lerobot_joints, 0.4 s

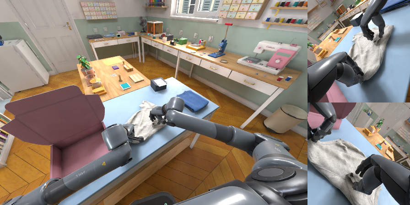R joints 21 56 -40 124 41 -60 26, 518 -135 40, 0 1 -100, 83 56 1, 25, tips 17 26 123, 25 67 124, 6 67 124, -14 67 121. L joints 25 39 -59 133 12 -90 65, 430 29 50, -6 0 -100, -98 19 6, 0, tips 16 -38 124, 24 -51 125, 6 -51 126, -13 -48 121. Torso joints 580. Base. Head -14 43. Camera 130 -21 580, 71 -18 -68, -25 -97 0
{"right_j1.pos": 20.8, "right_j2.pos": 56.3, "right_j3.pos": -40.4, "right_j4.pos": 124.2, "right_j5.pos": 40.8, "right_j6.pos": -59.6, "right_j7.pos": 25.6, "right_grip.pos": 26, "right_thumb_x.pos": 16.5, "right_thumb_y.pos": 26.1, "right_thumb_z.pos": 123.4, "right_index_x.pos": 25.4, "right_index_y.pos": 67.2, "right_index_z.pos": 124.4, "right_middle_x.pos": 5.6, "right_middle_y.pos": 67.4, "right_middle_z.pos": 124.3, "right_ring_x.pos": -14.4, "right_ring_y.pos": 67.4, "right_ring_z.pos": 121.5, "left_j1.pos": 25.1, "left_j2.pos": 38.8, "left_j3.pos": -58.7, "left_j4.pos": 132.6, "left_j5.pos": 11.8, "left_j6.pos": -90.2, "left_j7.pos": 64.7, "left_grip.pos": 0, "left_thumb_x.pos": 15.7, "left_thumb_y.pos": -38.1, "left_thumb_z.pos": 124.1, "left_index_x.pos": 23.8, "left_index_y.pos": -50.5, "left_index_z.pos": 124.9, "left_middle_x.pos": 5.6, "left_middle_y.pos": -50.8, "left_middle_z.pos": 125.7, "left_ring_x.pos": -12.6, "left_ring_y.pos": -47.8, "left_ring_z.pos": 120.5, "t1.pos": 579.6, "forward.pos": 0.0, "left.pos": 0.0, "turn_left.pos": 0.0, "pan.pos": -14.3, "tilt.pos": 43.0}

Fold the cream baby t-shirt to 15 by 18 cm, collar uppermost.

{"right_j1.pos": 19.7, "right_j2.pos": 55.3, "right_j3.pos": -41.6, "right_j4.pos": 122.8, "right_j5.pos": 38.8, "right_j6.pos": -57.9, "right_j7.pos": 25.3, "right_grip.pos": 25, "right_thumb_x.pos": 16.6, "right_thumb_y.pos": 26.0, "right_thumb_z.pos": 123.4, "right_index_x.pos": 25.2, "right_index_y.pos": 67.3, "right_index_z.pos": 124.3, "right_middle_x.pos": 5.6, "right_middle_y.pos": 67.5, "right_middle_z.pos": 124.3, "right_ring_x.pos": -14.2, "right_ring_y.pos": 67.5, "right_ring_z.pos": 121.4, "left_j1.pos": 25.1, "left_j2.pos": 38.8, "left_j3.pos": -58.7, "left_j4.pos": 132.6, "left_j5.pos": 11.8, "left_j6.pos": -90.2, "left_j7.pos": 64.7, "left_grip.pos": 0, "left_thumb_x.pos": 20.3, "left_thumb_y.pos": -67.7, "left_thumb_z.pos": 110.8, "left_index_x.pos": 22.8, "left_index_y.pos": -33.4, "left_index_z.pos": 117.2, "left_middle_x.pos": 5.6, "left_middle_y.pos": -39.9, "left_middle_z.pos": 120.0, "left_ring_x.pos": -12.6, "left_ring_y.pos": -48.2, "left_ring_z.pos": 120.5, "t1.pos": 579.6, "forward.pos": 0.0, "left.pos": 0.0, "turn_left.pos": 0.0, "pan.pos": -14.2, "tilt.pos": 42.9}
